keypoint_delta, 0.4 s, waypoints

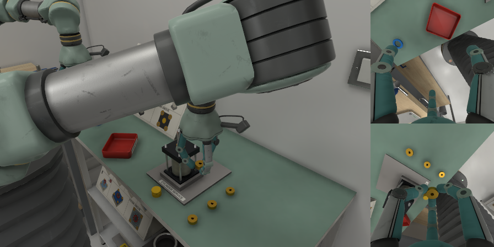R 25 408 508, -1 100 0, -69 -1 -72, 21, tips 0 -18 146, 17 9 146, -16 9 147. L -343 343 819, 0 100 0, 70 0 -71, 142, tips 0 82 147, 71 -41 147, -71 -41 147. Base. Camera 566, -1 50 86, 100 3 0

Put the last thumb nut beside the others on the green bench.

R538594444498500478505500521t500505498i493497497m508495496 L500500500 B500500500
